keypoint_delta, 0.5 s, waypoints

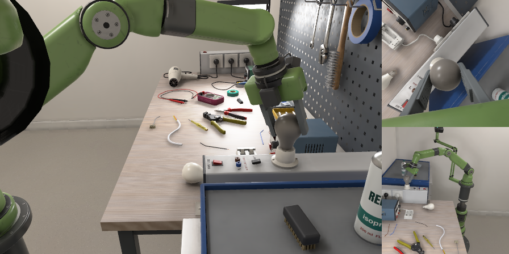R 204 291 567, 36 93 2, 79 -29 -54, 55. Camera 1305, -2 43 90, 100 4 0

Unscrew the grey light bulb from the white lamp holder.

R508496493482505445484507587
